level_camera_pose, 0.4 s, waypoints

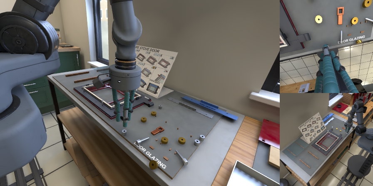R -38 307 415, 0 100 1, 97 0 -25, 31. Base. Camera 385, 3 43 90, 100 -7 0
R491577354500600501597500475031 B500500500

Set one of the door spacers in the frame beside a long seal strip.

R491588352500600500597500475031
